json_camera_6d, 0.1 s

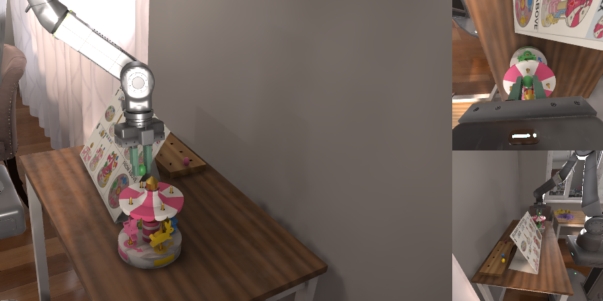R -210 46 1118, -2 94 34, 81 -19 56, 21. Base. Camera 1570, 10 -89 -45
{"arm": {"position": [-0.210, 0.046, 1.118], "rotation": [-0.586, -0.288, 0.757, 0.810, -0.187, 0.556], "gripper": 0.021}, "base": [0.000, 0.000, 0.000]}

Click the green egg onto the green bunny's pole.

{"arm": {"position": [-0.210, 0.049, 1.120], "rotation": [-0.587, -0.287, 0.757, 0.810, -0.187, 0.556], "gripper": 0.000}, "base": [0.000, 0.000, 0.000]}
